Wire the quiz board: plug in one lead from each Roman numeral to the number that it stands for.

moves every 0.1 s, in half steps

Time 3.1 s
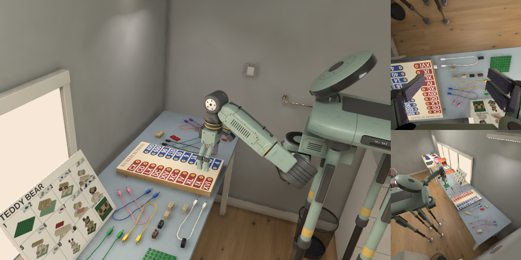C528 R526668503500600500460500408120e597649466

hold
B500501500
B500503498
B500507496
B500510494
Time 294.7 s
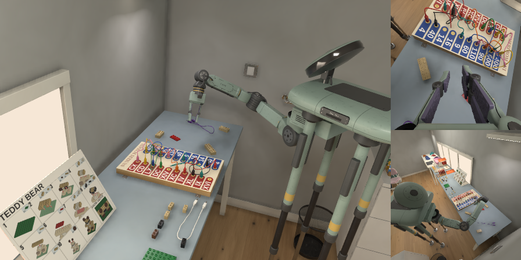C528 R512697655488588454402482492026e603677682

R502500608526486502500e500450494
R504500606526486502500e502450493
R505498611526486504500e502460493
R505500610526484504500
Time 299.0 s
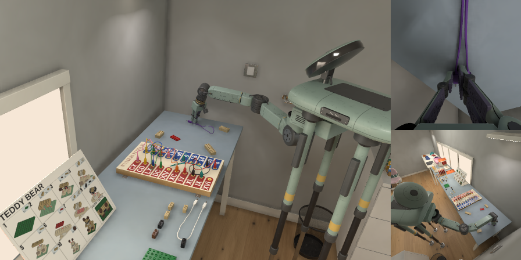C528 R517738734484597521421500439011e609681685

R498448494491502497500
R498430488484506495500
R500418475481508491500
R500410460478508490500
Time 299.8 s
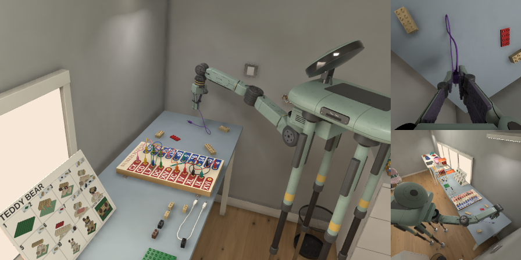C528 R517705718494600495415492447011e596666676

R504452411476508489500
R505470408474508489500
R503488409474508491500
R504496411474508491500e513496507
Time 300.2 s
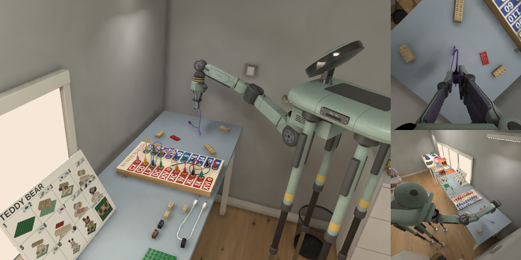C528 R518697698500598478412490454011e596664675

R506502410474508489500e514492506
R506502410474508489500e513494507
R504504411474508491500e511498509
R503506409474508491500
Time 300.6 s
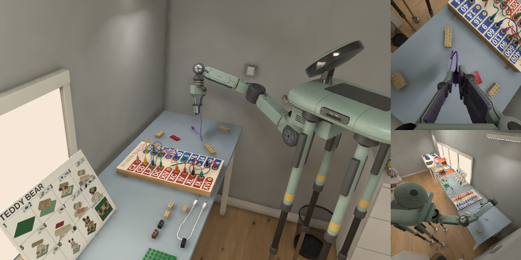C528 R518697679505592461409488460011e599662677

R506504410474508491500
R505504408474508491500
R504504406474508489500
R505506408474508489500
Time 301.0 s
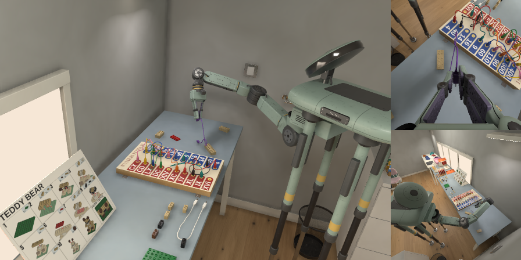C528 R519698661508583445406488468011e601666679

R503506409474510489500
R504504411474510491500
R504504406474508491500e509530510
R505504408474508491500e511532509
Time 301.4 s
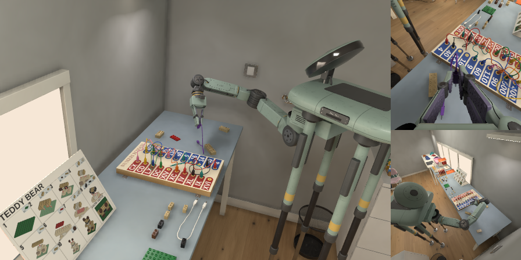C528 R520698641510571430404489475011e603673681

R506504410474508491500e509532508
R505504408474508491500
R505506408474508491500e504554505
R506508410474510491500
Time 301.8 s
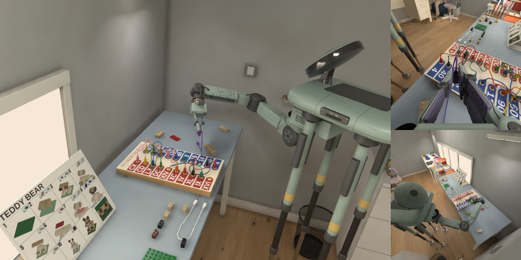C528 R521699622510557418402491483011e603681682

R505518415474510489500
R505530421474508491500
R504552432474508491500
R503566449474508491500
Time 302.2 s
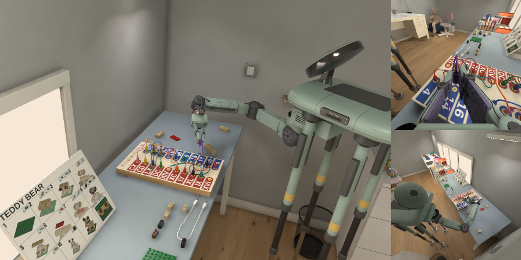C528 R522705605508541409401496490011e604694682

R503574468476508491500
R502572480481508491500
R501558491486506496500
R501540497
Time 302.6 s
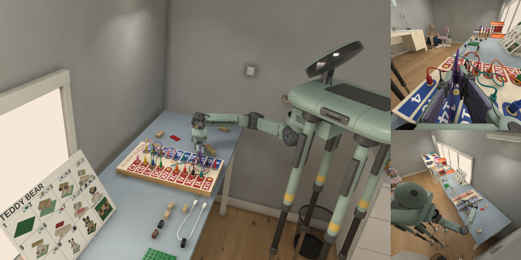C528 R522720600505526404400500495011e607710680

R500522500
R500510500
R500502500499500498500
R500500500
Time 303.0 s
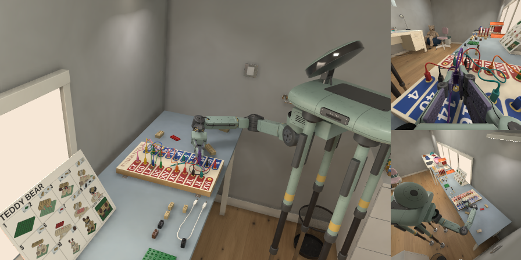C528 R522722600504526403400500495011e608712680

R500500500500500500500
hold
hold
hold
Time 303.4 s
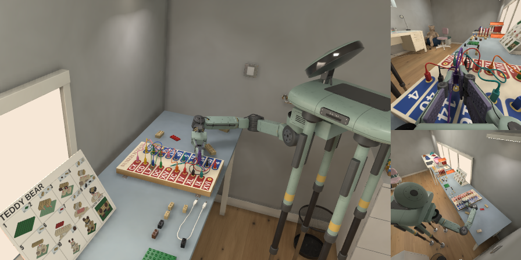C528 R522723600504526403400500495011e608712680

R497504499
R497510497502500499500
R499512498
R500512500e500496500
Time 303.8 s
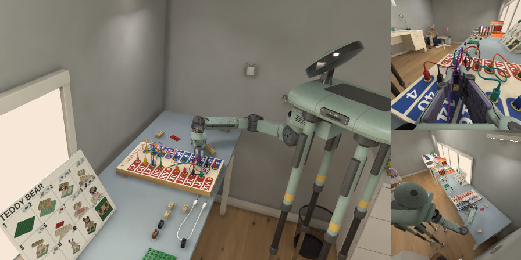C528 R522724600505526404400500495011e607712680

R500512500
R500512500
R500512500
R500514500503500501500
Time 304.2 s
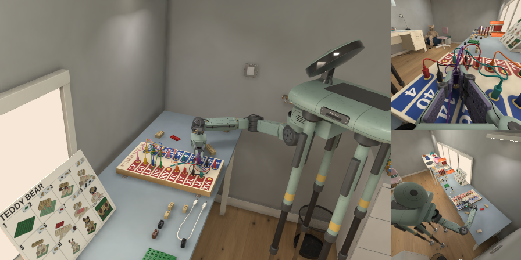C528 R522726600504526403400500495011e607712679

R499516498504500501500
R499516498
R499518498504500499500
R499522498506500500500
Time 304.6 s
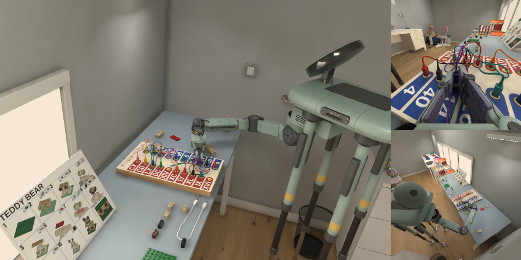C528 R522728600504527404400500496011e607713679

R499524498
R499526498508500500500
R499530498
R499536496510500499500
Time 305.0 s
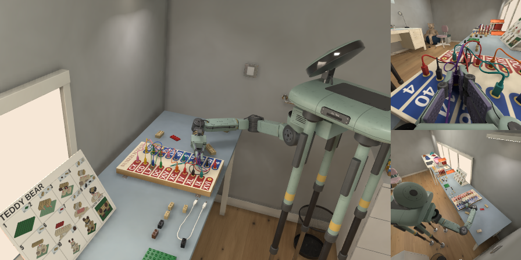C528 R522728600504527404400499496011e607713679

R501540496
R498502501500500500500
R500502500501498497500
hold
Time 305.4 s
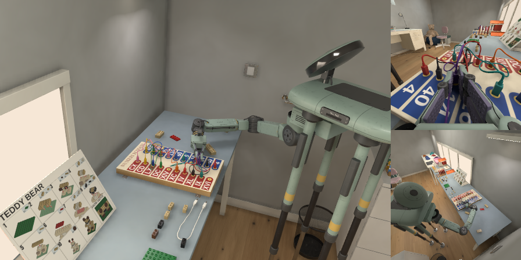C528 R522728600505527404400500495011e607713679

R499504498
hold
hold
R501504497
R501502497
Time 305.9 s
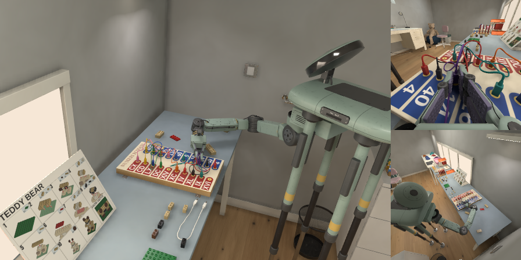C528 R522728600504527404400500495011e607713679

R501502497502500499500
hold
hold
R500506500
R501510497502500499500
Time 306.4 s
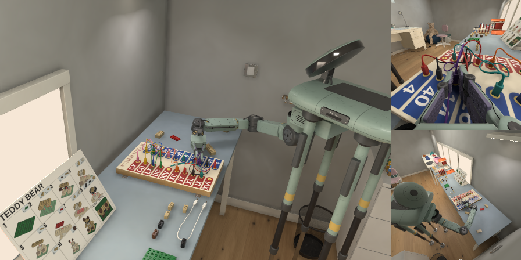C528 R522728600504528404400500495011e607713679

R501514497504500499500
R501520497
R501526497506500498500
R501530496508500500500
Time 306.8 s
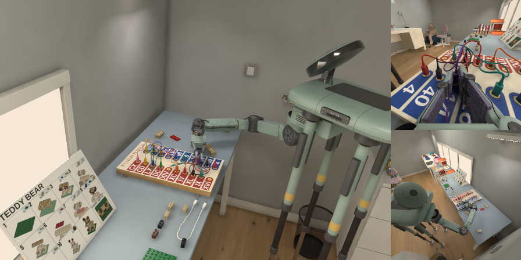C528 R522728600504527404400499496011e607713679

R501534496
R501540496510498499500
R501544496512498498500
R496504501500500500500
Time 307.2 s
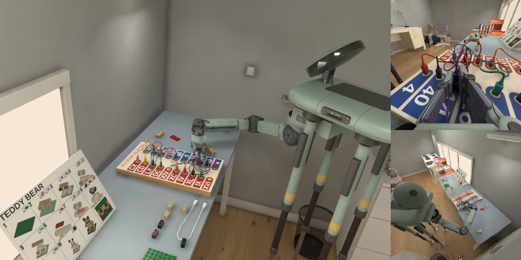C528 R522729600504528404400498496011e607713679

hold
hold
hold
hold
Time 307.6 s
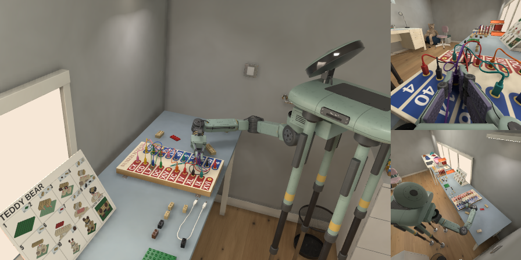C528 R522728600504527404400499495011e607714679

hold
R498504501
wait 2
R498500501
R498496501500502500500
R498492501
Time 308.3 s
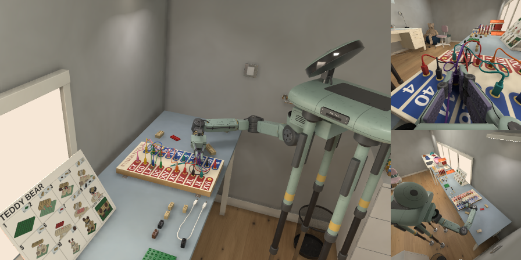C528 R522728600504527404400499496011e608714679

R496490501496500501500
R496486501496494501500
R496486501496488501500
R494488502498478501500
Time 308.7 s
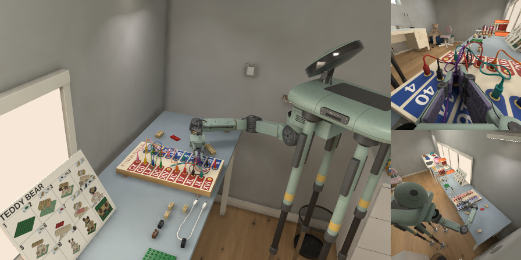C528 R522727600511526404401499489011e605713678

R494490500498468501500
R491496499500464500500
R493498498501464502500
R493498498501470502500
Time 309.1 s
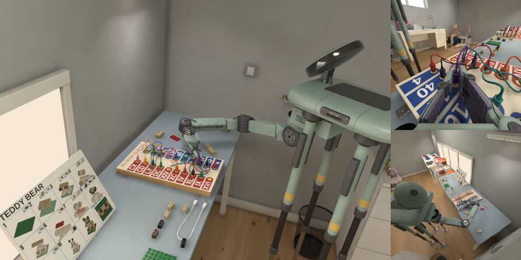C528 R520726600535526410407500463011e590709670

R496498499499476503500
R496500499499488503500
R498500501501496502500
hold
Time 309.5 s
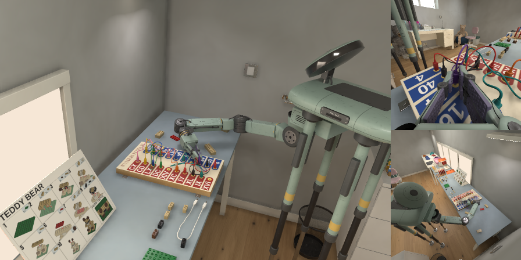C528 R520726600543526414411499455011e583708665

hold
R498502501
R498506501
R498510501
R498512501500500500510e500496500
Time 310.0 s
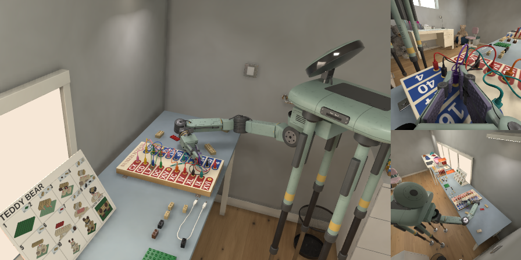C528 R520727600543526413411499455012e583708665

R498508501500500500509
hold
R500502500
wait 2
R499500503
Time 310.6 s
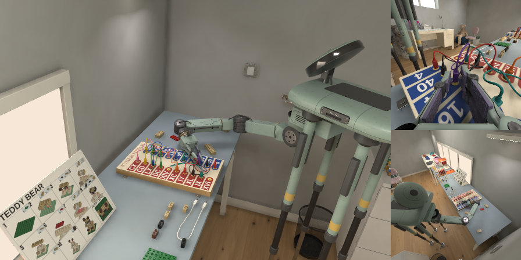C528 R520728600543526414411499455020e583707665

R495502510
R493504519
R498504520
R509502514
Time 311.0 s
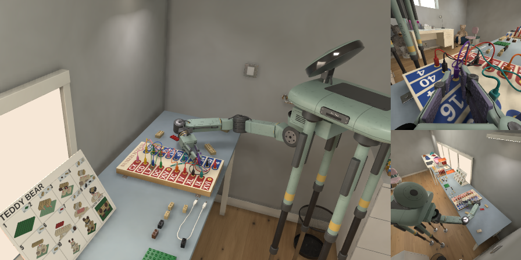C528 R519729603543526414411499455020e583707665

R524502516
R533502519
R535500518
R529498514
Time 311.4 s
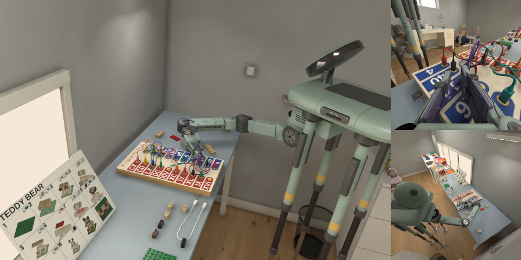C528 R525729606543526413410499456020e588708669

R517498507500500500500
R500498500
R472496486
R450492476
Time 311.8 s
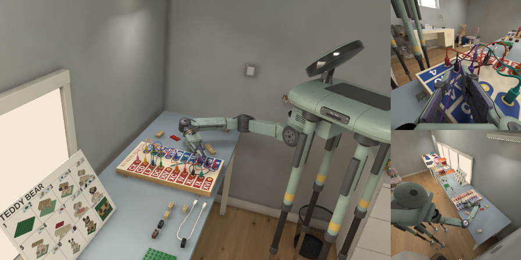C528 R525728606543526413410499456020e589708669

R457492476
R476494482
R495498483
R503500482
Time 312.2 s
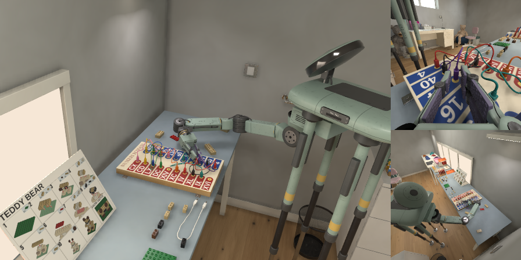C528 R519727602543526414411499455020e582707665

R507500487
R504500492
hold
hold
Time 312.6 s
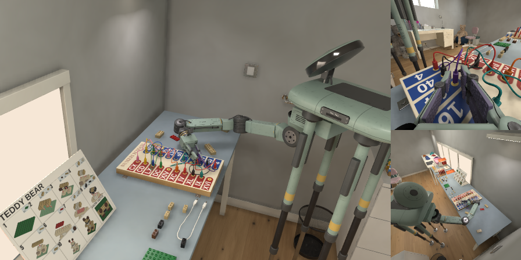C528 R520727600543526413410499456020e583708665

R502500499500500500480
hold
R500500500
hold
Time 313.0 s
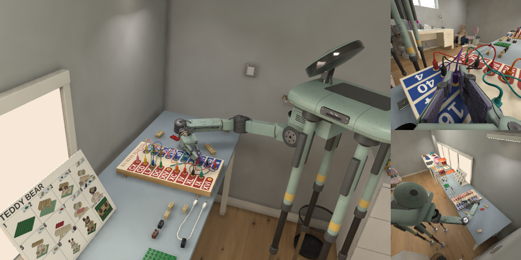C528 R520727600543526414410499455012e583708665

hold
hold
hold
hold
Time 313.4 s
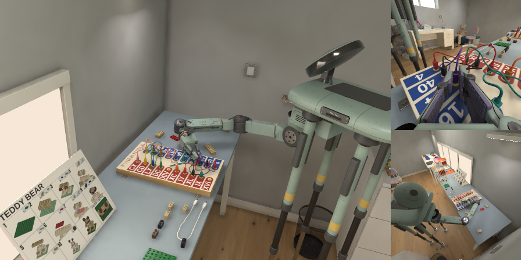C528 R520727600543526414411500455011e583708665

hold
hold
R499500498503500501500
R499502498506502505500
R501506497508502504500
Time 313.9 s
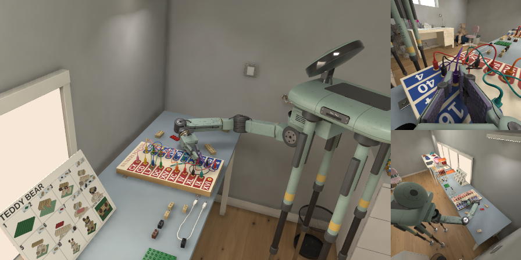C528 R520727600543528414411500455011e583707665

R499512498505500503500
R499518498503500503500
R499520498505500503500e501496502
R499524496e501496502
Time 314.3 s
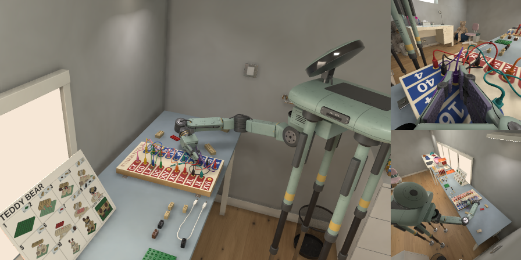C528 R520728600542531415410499456011e584706666

R499524496505500503500
R499526496
R499530496507500502500
R499536496509500501500
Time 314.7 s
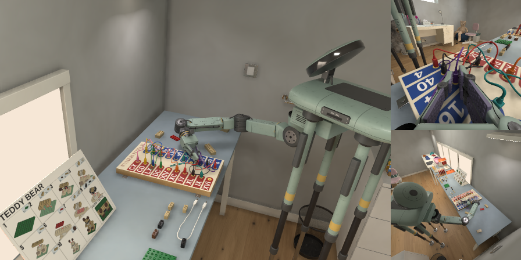C528 R520729600542530415411498455011e583706666

R500540494511502503500
R498502501500500500500
R497500499499500498500
hold
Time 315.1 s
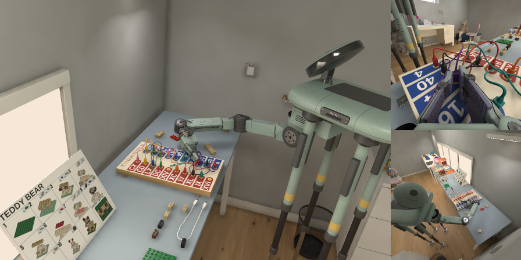C528 R520729600543530415411499454011e583707666

hold
hold
hold
R499500498500502500500
hold
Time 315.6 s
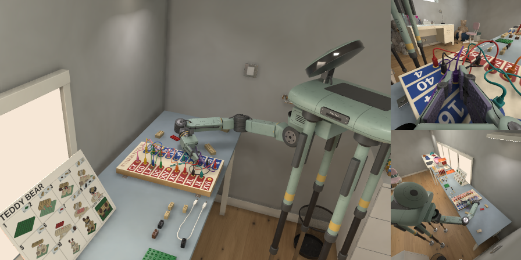C528 R520729600543531415411499455011e584706666

hold
R499500498500500500510
R499500498500500500506
hold
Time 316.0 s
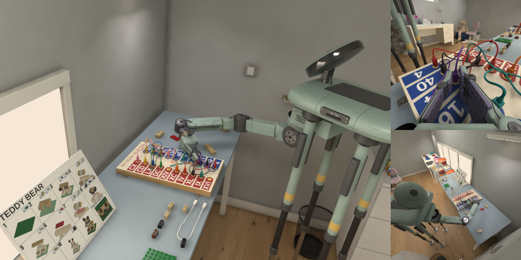C528 R520729599542532415411499455016e584706666

hold
R500500500
R499496498
R499492498500500500482
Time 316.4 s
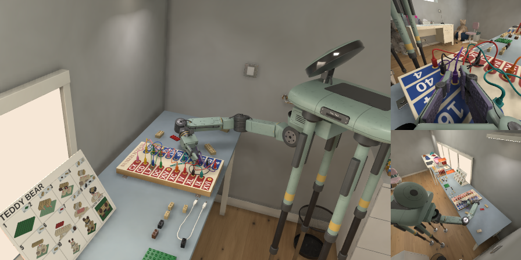C528 R520728599542531415410499455016e584706666

hold
R500496500
hold
hold
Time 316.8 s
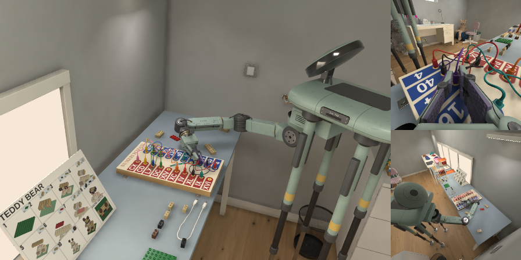C528 R520728599542532415411499455011e584706666

hold
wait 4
R499500498
R499504498
R499508498503500501500
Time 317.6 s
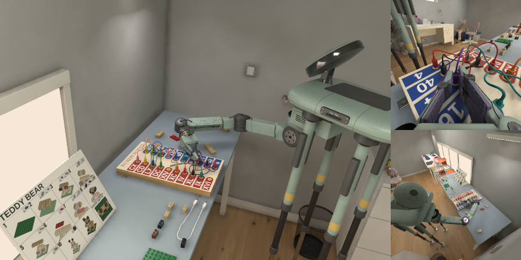C528 R520728599542532415411499455011e584706666

R499514498
R499518498
R499524498504502501500
R499528496507502502500
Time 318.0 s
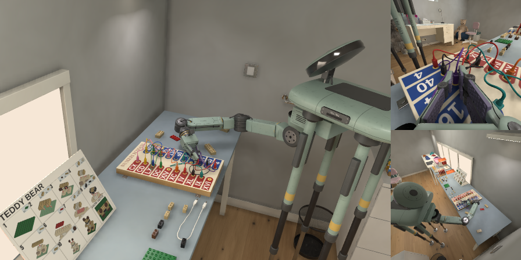C528 R521728599542532415411498455011e584706666

R501534496
R501538496509500501500
R498504501500500500500
R497502499501500497500
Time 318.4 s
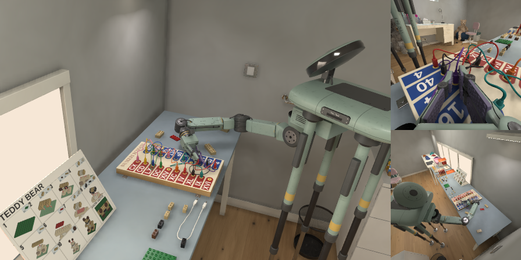C528 R521728599542532415411498455011e584707666

R497502499
hold
hold
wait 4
R499502498500502500515
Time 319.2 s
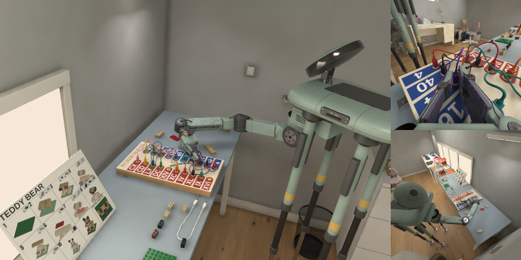C528 R520728599542532415411499455011e584706666

hold
hold
hold
R500500500
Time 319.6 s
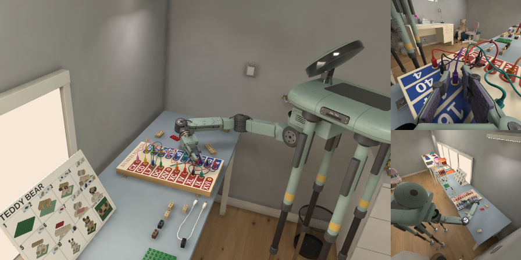C528 R520729599542532415410499456026e584706666

hold
R497498505
R493496513
R488490523507502502500
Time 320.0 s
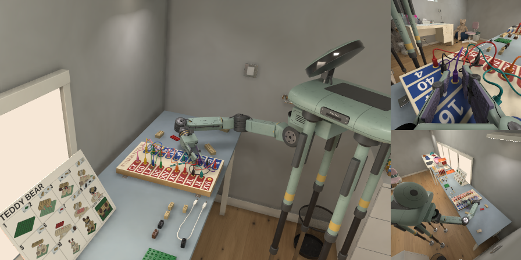C528 R520728601542532415410499456026e584706666

R485482532516506503500
R483476541525508507500
R483476547532510509500
R489480552535512510500
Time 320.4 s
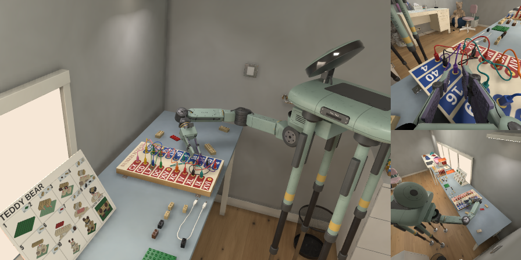C528 R516723609534550420408502462026e584697669

R496486556537514510500
R506496553535512510500e537440532
R514502550535512510500e542446533
R517504547537512510500e545448530
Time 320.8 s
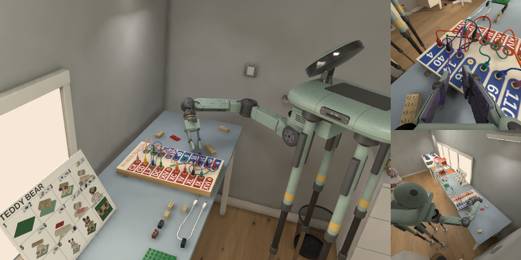C528 R518722621523571434404504472026e592685676

R518504543537512510500
R516506539537512510500
R516504537535512510500
R516506533535512510500
